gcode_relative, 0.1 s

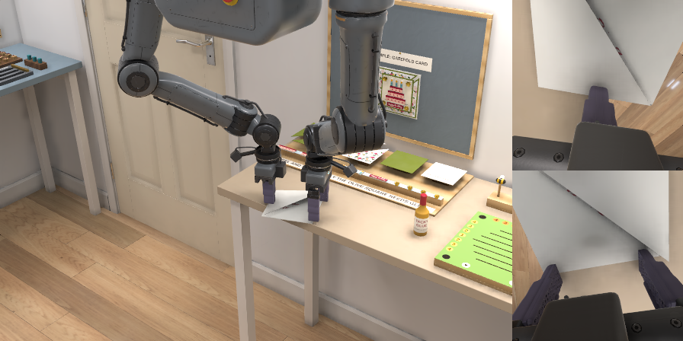R 274 -1 14, 0 1 -100, 93 36 0, 94. L 226 130 16, 0 0 -100, -93 -37 0, 0. Base. Camera -962 -859 963, 66 57 -48, 64 -77 -4

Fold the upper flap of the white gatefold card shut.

T1 G91 G1 X2.0 Y-1.0 Z0.0 A-0.5 B-0.1 C-2.5 S94.0
T2 G91 G1 X7.6 Y1.1 Z0.2 A0.0 B-0.1 C-2.5 S40.0
